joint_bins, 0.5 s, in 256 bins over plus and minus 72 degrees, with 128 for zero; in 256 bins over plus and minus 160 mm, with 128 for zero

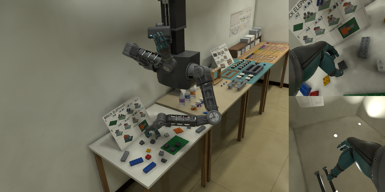R joints 127 -7 -97 93 -25 -96 -31, 396 159 1603, 11 -41 91, 63 73 25, 96, tips 15 -12 123, 21 106 124, 4 106 125, -13 107 122. L joints 22 35 -57 111 51 -58 -23, 372 21 816, -1 1 -100, -22 98 1, 52, tips 15 -13 124, 24 -80 125, 7 -80 125, -10 -41 66. Torso joints 401. Base. Camera 1350 999 1862, -62 -64 -44, -68 73 -11

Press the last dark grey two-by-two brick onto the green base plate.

128 128 128 128 128 128 128 255 128 128 128 128 128 128 128 128 128 128 128 128 126 127 127 124 127 132 125 114 128 123 128 128 132 128 128 132 128 128 128 128 128 128 128 128
